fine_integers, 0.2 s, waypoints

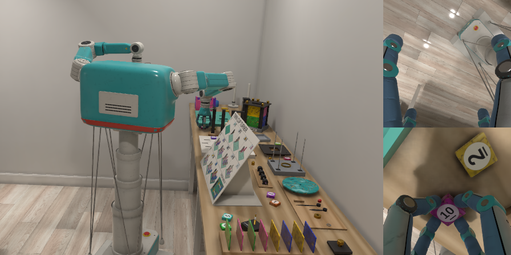R 545 -282 23, 0 1 -100, -97 -26 -1, 28, tips 0 -19 123, 21 0 123, 0 22 123, -20 0 123. L 379 109 277, 0 0 -100, -5 -100 0, 126, tips 0 73 123, 73 0 123, 0 -73 123, -73 0 123. Base. Camera -1600 -657 665, 94 20 -29, 22 -97 6
54516,-28153,2340,-24840,19097,31,2770,0,-1913,12299,2055,0,12297,0,2197,12271,-2046,0,12314,37872,10912,27720,-31394,841,-71,12610,0,7272,12312,7281,0,12308,0,-7280,12308,-7280,0,12308,0,0,0

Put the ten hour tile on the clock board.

53255,-28735,11757,-24766,19215,55,1302,0,-1347,12104,1186,0,11951,0,1348,11981,-1069,0,11928,37788,10914,27754,-31401,798,-22,12610,0,7273,12311,7282,0,12307,0,-7280,12308,-7280,0,12308,38,0,1
